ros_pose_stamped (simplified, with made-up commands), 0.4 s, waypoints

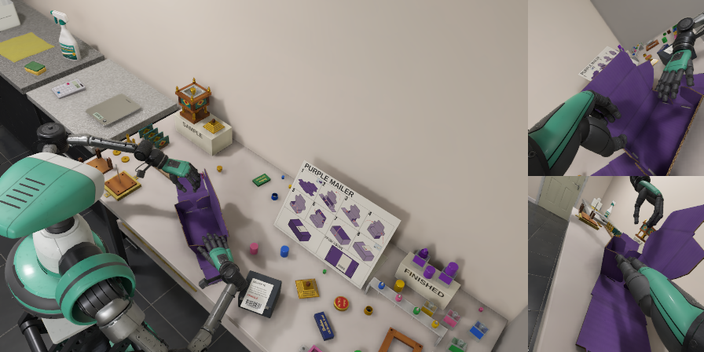R 442 -113 854, 3 40 -92, 27 88 39, 29, tips 56 104 74, 27 143 96, 5 153 102, -18 144 98, -40 125 83. L 499 122 1017, 23 -28 -93, -61 70 -36, 30, tips 15 -25 124, 21 -69 125, 4 -70 125, -13 -70 122, -27 -71 110. Base. Camera -49 -924 2267, 47 53 -71, 78 -62 5
right_pose: {position: {x: 0.4419, y: -0.1131, z: 0.8544}, orientation: {x: -0.139, y: -0.969, z: -0.204, w: 0.012}}
right_gripper: {position: 0.0290}
right_thumb: {thumb_x: 0.0559, thumb_y: 0.1041, thumb_z: 0.0739}
right_index: {index_x: 0.0269, index_y: 0.1432, index_z: 0.0964}
right_middle: {middle_x: 0.0048, middle_y: 0.1532, middle_z: 0.1017}
right_ring: {ring_x: -0.0179, ring_y: 0.1441, ring_z: 0.0980}
right_little: {little_x: -0.0402, little_y: 0.1247, little_z: 0.0830}
left_pose: {position: {x: 0.4985, y: 0.1218, z: 1.0173}, orientation: {x: -0.343, y: 0.921, z: -0.172, w: 0.058}}
left_gripper: {position: 0.0296}
left_thumb: {thumb_x: 0.0147, thumb_y: -0.0248, thumb_z: 0.1243}
left_index: {index_x: 0.0211, index_y: -0.0691, index_z: 0.1251}
left_middle: {middle_x: 0.0044, middle_y: -0.0697, middle_z: 0.1251}
left_ring: {ring_x: -0.0127, ring_y: -0.0699, ring_z: 0.1219}
left_little: {little_x: -0.0272, little_y: -0.0713, little_z: 0.1096}
base: {forward: 0.0000, left: 0.0000, turn_left: 0.000}

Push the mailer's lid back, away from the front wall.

right_pose: {position: {x: 0.4406, y: -0.1140, z: 0.8447}, orientation: {x: -0.140, y: -0.971, z: -0.190, w: 0.029}}
right_gripper: {position: 0.0285}
right_thumb: {thumb_x: 0.0555, thumb_y: 0.1040, thumb_z: 0.0741}
right_index: {index_x: 0.0269, index_y: 0.1429, index_z: 0.0971}
right_middle: {middle_x: 0.0048, middle_y: 0.1532, middle_z: 0.1016}
right_ring: {ring_x: -0.0176, ring_y: 0.1383, ring_z: 0.1042}
right_little: {little_x: -0.0415, little_y: 0.1233, little_z: 0.0826}
left_pose: {position: {x: 0.5037, y: 0.0459, z: 1.0203}, orientation: {x: -0.433, y: 0.875, z: -0.197, w: 0.091}}
left_gripper: {position: 0.0294}
left_thumb: {thumb_x: 0.0147, thumb_y: -0.0251, thumb_z: 0.1245}
left_index: {index_x: 0.0210, index_y: -0.0697, index_z: 0.1253}
left_ring: {ring_x: -0.0127, ring_y: -0.0700, ring_z: 0.1220}
left_little: {little_x: -0.0277, little_y: -0.0707, little_z: 0.1095}
base: {forward: 0.0001, left: 0.0003, turn_left: 0.000}
